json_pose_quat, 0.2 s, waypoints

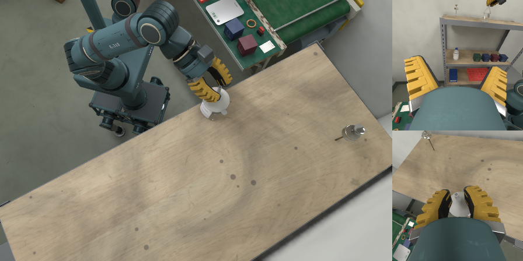R 566 -356 1670, 79 -27 -55, -33 -94 0, 26. L 348 285 1532, 64 -76 -7, -77 -64 -7, 87. Camera 554 -641 2238, -2 29 -96, 97 26 6
{"right": {"position": [0.566, -0.356, 1.670], "rotation": [0.078, 0.869, -0.147, 0.467], "gripper": 0.026}, "left": {"position": [0.348, 0.285, 1.532], "rotation": [0.265, 0.651, -0.334, 0.628], "gripper": 0.087}}

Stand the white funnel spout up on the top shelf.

{"right": {"position": [0.568, -0.356, 1.670], "rotation": [0.078, 0.868, -0.147, 0.468], "gripper": 0.024}, "left": {"position": [0.348, 0.285, 1.533]}}
